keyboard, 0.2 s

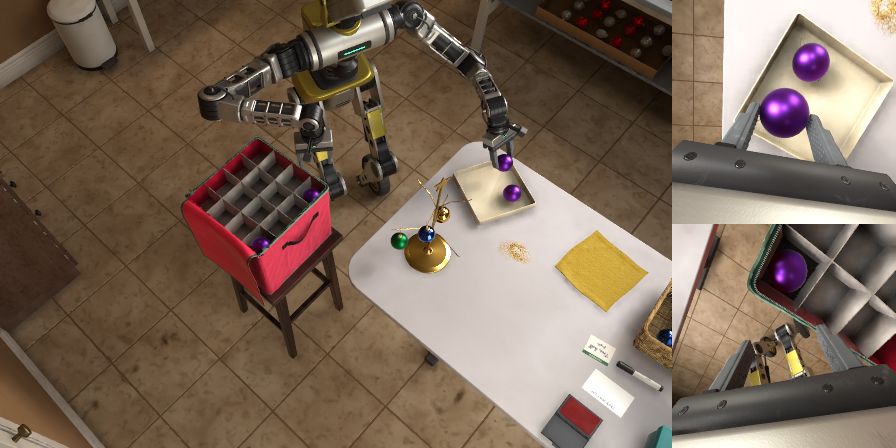R -109 1575 1117, 0 100 0, -100 0 -8, 78. L 508 1717 1210, 25 92 -31, -79 0 -62, 59. Base. Camera 2569, -3 87 49, 100 3 0

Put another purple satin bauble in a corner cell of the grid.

L> x2 B 0 0 2.2
